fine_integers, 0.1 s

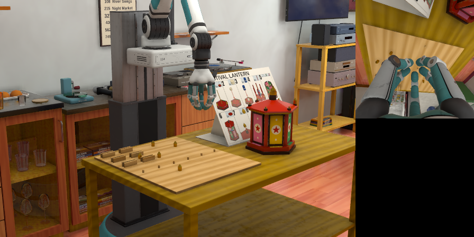R 559 -176 185, 8 -5 -100, 76 -65 9, 21, tips 0 -19 146, 18 -6 147, 11 15 146, -11 15 146, -18 -6 147. Base. Camera 1928 -1527 605, -73 65 -24, 67 75 0
55858,-17645,18534,27823,12855,856,2098,0,-1859,14609,1762,-593,14683,1073,1473,14648,-1100,1508,14626,-1807,-596,14660,0,0,0

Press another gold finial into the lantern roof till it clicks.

52724,-20515,15355,28390,11349,953,2130,0,-1868,14610,1748,-598,14686,1053,1473,14665,-1052,1493,14667,-1816,-610,14658,1,-10,2
